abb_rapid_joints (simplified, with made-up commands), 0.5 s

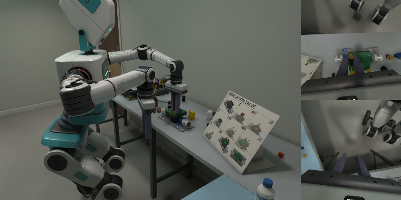R joints 117 74 -110 127 -80 91 -138, 345 -310 147, 0 0 -100, -17 99 0, 39. L joints 99 7 -104 70 -77 81 -83, 520 13 102, 0 0 -100, -60 80 0, 19. Torso joints 199. Base. Camera 324 -1125 616, 4 93 -36, 100 -5 -2
T_ROB_R: MoveAbsJ [117.4,74.3,-109.5,127.4,-80.2,91.1,-137.8], v10, fine, tool0;
T_ROB_R: g_MoveTo 39.1;
T_ROB_L: MoveAbsJ [99.3,7.4,-103.9,69.8,-76.7,81.5,-82.8], v10, fine, tool0;
T_ROB_L: g_MoveTo 18.6;
Set_torso [198.6];
Set_base [0.0,0.0,0.0];

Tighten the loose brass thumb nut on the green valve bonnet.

T_ROB_R: MoveAbsJ [117.5,74.3,-109.5,127.4,-80.2,91.1,-137.7], v10, fine, tool0;
T_ROB_L: MoveAbsJ [97.5,7.9,-101.0,70.1,-79.5,83.4,-125.7], v30, fine, tool0;
T_ROB_L: g_MoveTo 33.6;
